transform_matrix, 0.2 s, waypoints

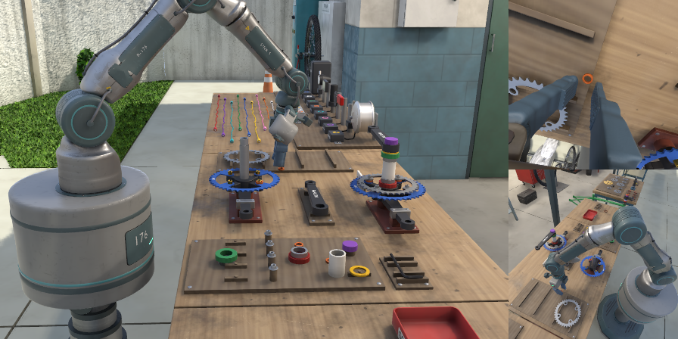R 432 383 29, -13 1 -99, 30 -95 -5, 27. Base. Camera 756 -1114 513, -25 92 -32, 97 26 0
matrix: 0.946 0.296 -0.131 0.432 0.300 -0.954 0.009 0.383 -0.122 -0.048 -0.991 0.029; gripper: 0.027
base: 0.000 0.000 0.000

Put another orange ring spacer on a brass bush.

matrix: 0.946 0.296 -0.131 0.430 0.299 -0.954 0.009 0.385 -0.122 -0.048 -0.991 0.011; gripper: 0.021
